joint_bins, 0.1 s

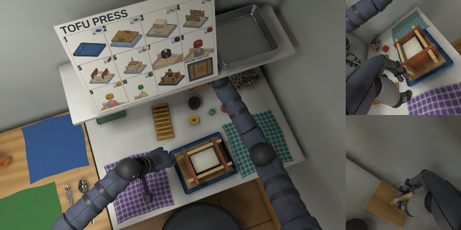R joints 61 9 -26 44 19 -61 12, 784 -205 101, 5 0 -100, 100 0 5, 5, tips 15 38 125, 24 56 125, 6 59 126, -10 42 56, -22 42 51. L joints 84 47 -89 112 98 -53 -23, 457 75 162, 0 0 -100, -12 99 0, 26, tips 15 -27 124, 24 -67 126, 7 -67 125, -10 -40 66, -22 -39 59. Torso joints 695. Base. Camera 341 84 1180, 28 -11 -96, -33 -94 1

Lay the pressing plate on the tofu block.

122 131 128 142 128 122 131 0 128 128 128 128 128 128 128 128 128 128 128 128 128 128 128 128 128 128 128 128 128 128 67 128 128 128 128 128 128 128 128 128 128 128 128 128 128 128 128 128 128 128
